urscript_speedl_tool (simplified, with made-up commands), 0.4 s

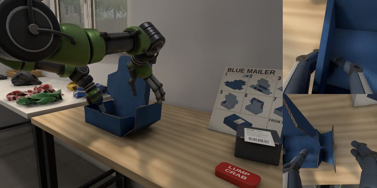R 23 163 736, 24 91 35, 76 5 -65, 109, tips 0 -64 146, 12 62 147, -12 62 147. L -203 310 946, 11 91 39, 78 17 -61, 2, tips 0 7 142, 12 -12 145, -12 -12 146. Base. Camera 330, 0 21 98, 100 -1 0

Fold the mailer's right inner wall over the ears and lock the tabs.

right: speedl(in_tool([-0.011, 0.079, -0.012, 0.07, 0.03, 0.01]), a=5)
right: rq_move(100)
right: set_thumb([0.000, 0.038, 0.000])
right: set_index([0.000, -0.037, 0.000])
right: set_middle([0.000, -0.037, 0.000])
left: speedl(in_tool([0.000, 0.000, 0.000, 0.00, 0.00, 0.00]), a=5)
left: rq_move(255)
left: set_thumb([0.000, 0.000, 0.000])
left: set_index([0.000, 0.000, 0.000])
left: set_middle([0.000, 0.000, 0.000])
set_base([0.000, 0.000, 0.000])
